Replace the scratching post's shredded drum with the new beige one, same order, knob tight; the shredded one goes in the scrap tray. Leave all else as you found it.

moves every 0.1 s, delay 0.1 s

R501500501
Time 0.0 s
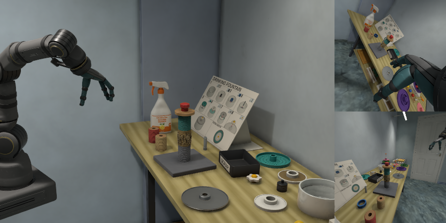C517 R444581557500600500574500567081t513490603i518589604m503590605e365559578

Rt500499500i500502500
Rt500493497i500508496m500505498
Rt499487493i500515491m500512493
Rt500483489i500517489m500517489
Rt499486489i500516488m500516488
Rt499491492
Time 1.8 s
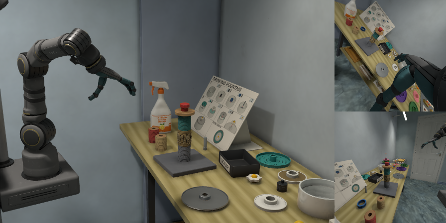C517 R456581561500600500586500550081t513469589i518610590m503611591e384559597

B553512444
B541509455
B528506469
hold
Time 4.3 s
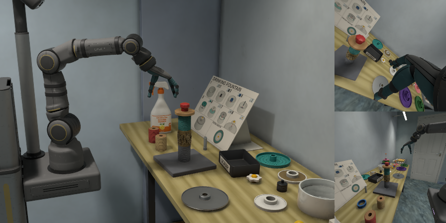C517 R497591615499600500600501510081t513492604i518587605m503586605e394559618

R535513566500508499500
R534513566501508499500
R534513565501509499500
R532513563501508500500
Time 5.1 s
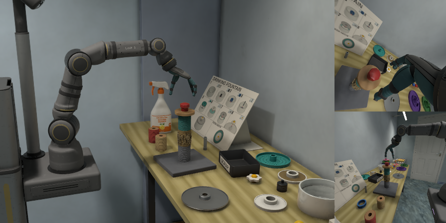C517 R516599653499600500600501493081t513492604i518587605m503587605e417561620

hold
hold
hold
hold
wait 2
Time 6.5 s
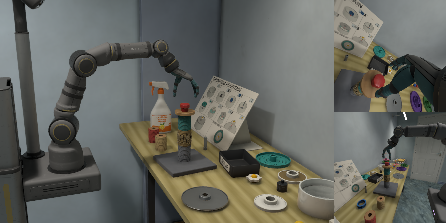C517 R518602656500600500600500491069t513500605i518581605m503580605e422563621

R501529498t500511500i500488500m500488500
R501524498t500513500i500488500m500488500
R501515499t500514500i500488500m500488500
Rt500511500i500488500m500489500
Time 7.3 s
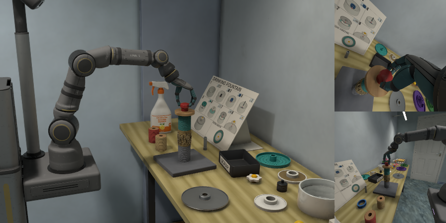C517 R518611656500600500600500491032t512517604i518562605m503561605e421562621

Rt503529490i499482495m500491498
Rt503529490i499480495m501491498
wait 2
R502502500500493500500
R502502500500484500500
R502502500500468501500
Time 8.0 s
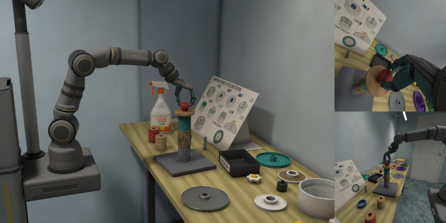C517 R518611656500600500600500492031t512518604i518561605m504560605e421562621

R501502500500453501500
R502502500500442500500
R502502500500436500500
R501502500500434499500e533514475
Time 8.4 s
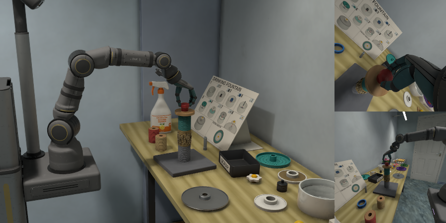C517 R518611655499600499592501539030t512518604i518561605m504560605e421562618

R501502500501433500500
R501502500501432500500
R501502500501434500500
R500502500501440500500
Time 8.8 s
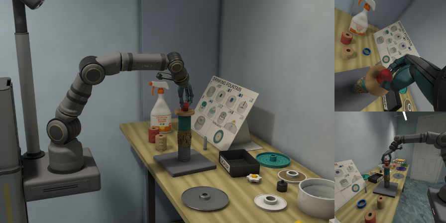C517 R518611656500600499545501589030t512518604i518561605m504560605e432567611

R500502500501450500500
R500502500501466501500
hold
hold
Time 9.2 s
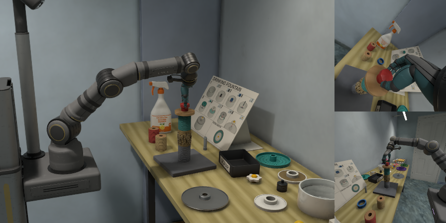C517 R518611656500600500496500600030t512518604i518561605m504560605e447579610

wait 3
Rt502515497i499490498m500495499
R500501500t501500500i500499500m500499500
Rt500499500i500501500m500501500
R502501501500500500500t500499500i500502500m500502500
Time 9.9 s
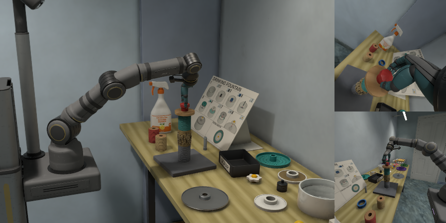C517 R518611656500600500493500600033t512516605i518562606m504561605e450581611

R510501507500505500500t500499500i500502500m500503500
R518501514500510500500t500498500i500503500m500503500
R519501522500514500500t500492500i500508500m500508500
R515500527500516500500t500493499i500506500
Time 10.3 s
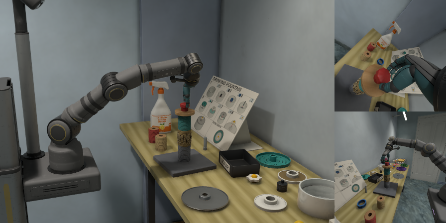C517 R521611658500600500498500600041t512511605i518565606m503564605e451583612

R506499527500517499500
R499499523500517499500
R492499518500517499500t503503500
R486499512500517500500t505503501
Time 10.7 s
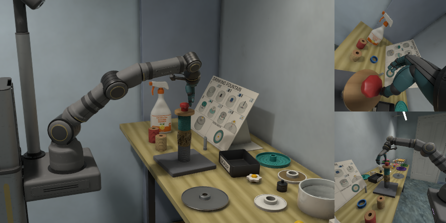C517 R524611665500600500515500599053t508504604i518570606m503570605e451582616

R483498504500518500500t507503501
R482499496500518500500t508503501
R486499488500518500500t508502501
R491499482501518500500t507501500
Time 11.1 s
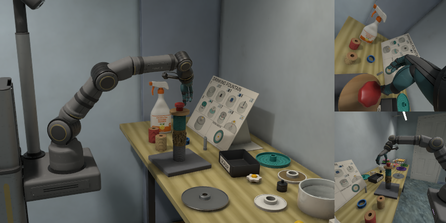C517 R519611667500600500533500594049t511509604i518570606m503570605e442574614

R498499477500518500500t506499500
R505500476500518500500t505496500
R513500478500518500500t503494500
R518500483500517500500t501494500
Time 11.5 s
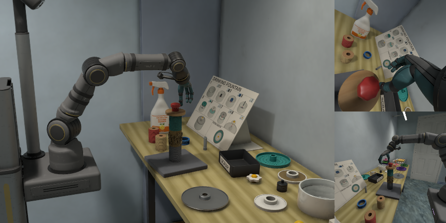C517 R519611661500600500550500587046t516512604i518570606m503570605e434569613

R523499490500517500500t498496500
R524499498500517500500t496499500
R521499506500517500500t496501500
R517499511500517500500
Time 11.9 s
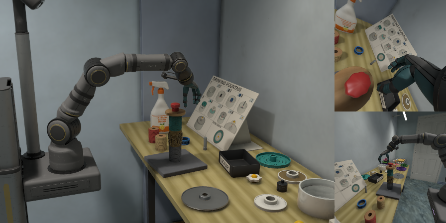C517 R525611658500600500565500576051t515507604i518570606m503570605e436569613

R509499515500517500500
R502499516500517500500
R494499513500517499500
R489499509500517499500
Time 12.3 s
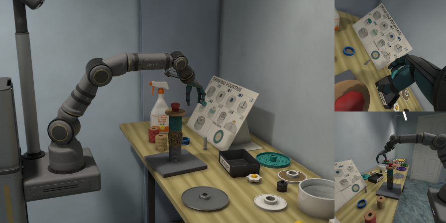C517 R528611663500600500578500563050t513508604i518570606m503570605e437570617

R484500502500517499500
R483499494500517500500
R484499487500517500500
R489499480500517500500
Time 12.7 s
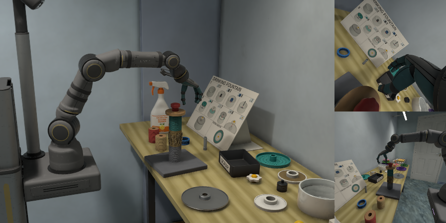C517 R524611664500600500587500550050t513508604i518570606m503570605e430566619

R495500477500517500500
R502499475500517500500
R510500477500517500500
R515500481500517500500
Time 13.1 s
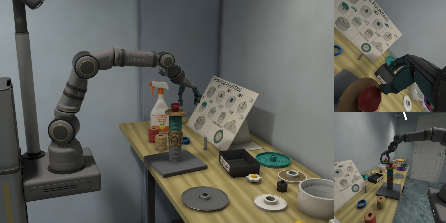C517 R522611657500600500595500531049t513509604i518570606m503570605e424564619

R520500488500517500500
R521499495500517500500
R519499503500517500500
R515499509500518500500
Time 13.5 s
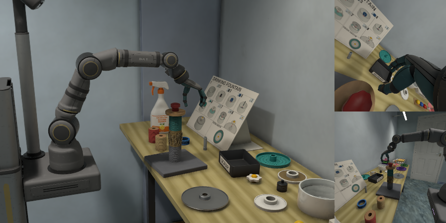C517 R528611653500600500599500514049t513509604i518570606m503570605e427565620

R508500513500518500500
R501500515500517500500
R493500513500517500500
R487499509500517500500
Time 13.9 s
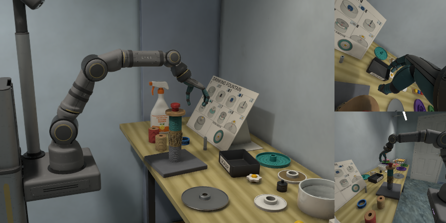C517 R530611657500600500600500495049t513509604i518570606m503570605e431567624

R482499502500517500500
R479499495500517500500
R480499488500517500500
R484499482500517500500
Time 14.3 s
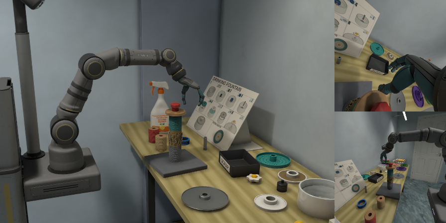C517 R525610658500600500597500477049t513509604i518570606m503570605e429566627

R491499477500517500500
R497500475500517500500
R505499477500517500500
R511500480500517500500
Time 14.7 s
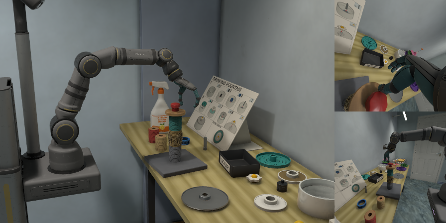C517 R522610651500600500591500459049t513509604i518570606m503570605e425565626

R516500487500517500500
R518500494500517500500
R516500502500517500500
R512500509500517500500
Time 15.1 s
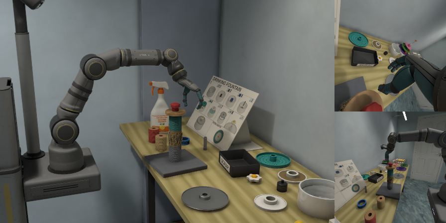C517 R526610647500600500583500444049t513509604i518570606m503570605e430567628

R506500513500517500500
R499500516500517500500
R492499516500517500500
R484499515500517500500
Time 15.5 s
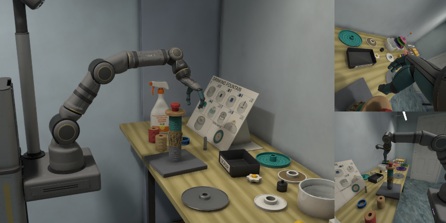C517 R528610651500600500571500430049t513509604i518570606m503570605e437572633

R476499513500517500500
R471499509500516500500
R476499506500512500500
hold
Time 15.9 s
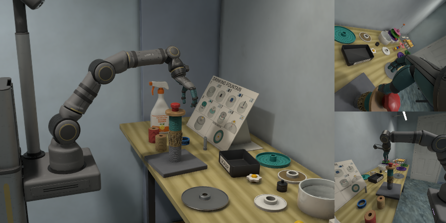C517 R522610655500600500559500419049t513509604i518570606m503570605e436573636

R494500501
hold
hold
R500500499
hold
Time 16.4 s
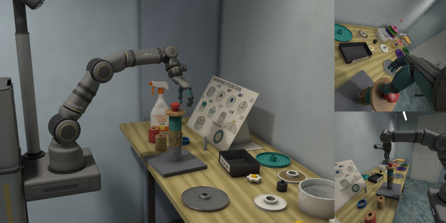C517 R518610656500600500554500416049t513509604i518570606m503570605e434572636

hold
R494500501
R488501502
R481502501
R477503499
R478502496
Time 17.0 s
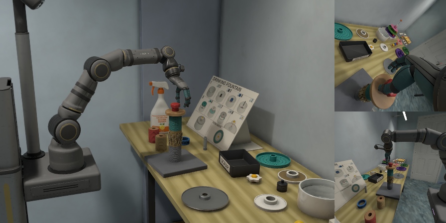C517 R515610656501600500554500416049t513509604i518570606m503570605e432570636

R480502495
R487501495
hold
hold
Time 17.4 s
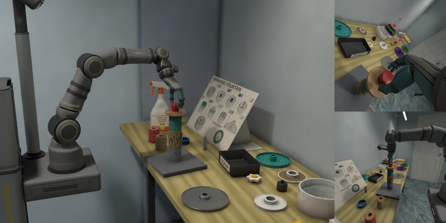C517 R509611655501600500554500416049t513509604i518570606m503570605e426567633

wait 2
Rt500506500i500495500m500494500
Rt500511500i500489500m500489500
Rt500512500i500489500m500488500
Rt500511500i500489500m500489500
